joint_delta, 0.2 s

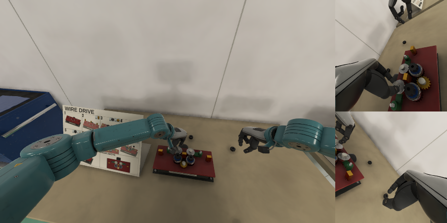R joints 49 89 -60 129 50 -53 54, 409 -370 163, 0 0 -100, 100 0 0, 9, tips 15 30 125, 16 64 126, 6 43 74. L joints 74 9 -86 84 54 -55 26, 477 -99 113, 0 0 -100, -58 81 0, 4, tips 16 -33 124, 16 -59 126, 7 -45 63. Torso joints 379. Base. Camera 131 -9 598, 79 -9 -61, -11 -99 0

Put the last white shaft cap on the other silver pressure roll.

Rt500499500i500499500m500500500 L496497498495496504499496t501492498i501508498m500500500 B500500500
